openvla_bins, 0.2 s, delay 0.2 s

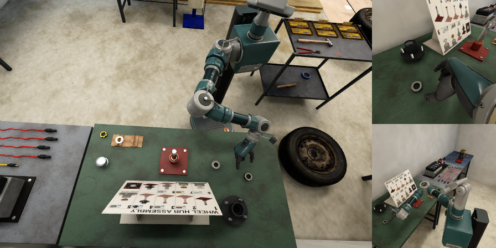R 303 207 916, 18 84 51, -91 34 -25, 48, tips 15 4 125, 15 89 126, 6 43 74, -10 40 66, -21 39 59. Base. Camera 964, 7 -45 -89

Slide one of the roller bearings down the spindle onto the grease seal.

129 133 133 129 127 127 127 128 128 128 128 128 128 128 128 128 128 128 128 128 128 128 128 128 128
